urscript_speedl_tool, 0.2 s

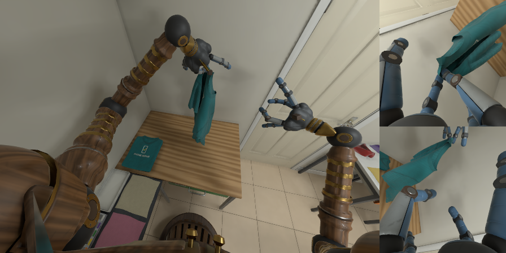R 387 414 493, -59 14 79, 77 -18 61, 51, tips 0 -35 179, 146 0 157, 0 35 179, -144 0 159. L 82 295 657, 42 67 61, -14 72 -68, 0, tips 0 9 183, 115 0 177, 0 -9 184, -115 0 177. Base. Head 11 49. Camera 1865, 0 76 65, 100 0 0

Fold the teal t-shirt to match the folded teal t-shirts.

speedl(in_tool([0.000, 0.000, 0.000, 0.00, 0.00, 0.00]), a=5) # right
rq_move(189) # right
set_thumb([0.000, 0.000, 0.000]) # right
set_index([0.000, 0.000, 0.000]) # right
set_middle([0.000, 0.000, 0.000]) # right
set_ring([0.000, 0.000, 0.000]) # right
speedl(in_tool([0.064, -0.125, -0.074, -0.25, 0.08, 0.53]), a=5) # left
rq_move(255) # left
set_thumb([0.000, 0.000, 0.000]) # left
set_index([0.000, 0.000, 0.000]) # left
set_middle([0.000, 0.000, 0.000]) # left
set_ring([0.000, 0.000, 0.000]) # left
set_base([0.000, 0.000, 0.00])
set_head([0.00, 0.00])
